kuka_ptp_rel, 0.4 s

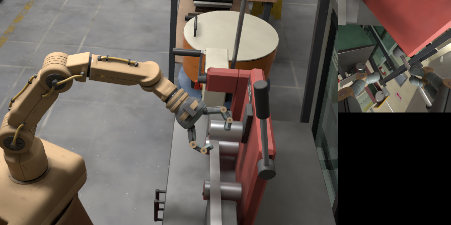R joints 59 28 75 -74 42 14, 217 -500 1225, -8 -89 -44, 75 -35 57, 46, tips 0 -31 108, 10 29 109, -10 30 109. Torso joints 514. Camera -421 -660 1891, 67 31 -67, 45 -89 3

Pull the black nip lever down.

PTP_REL {A1 -0.44, A2 -2.15, A3 1.25, A4 -20.25, A5 0.87, A6 5.15}
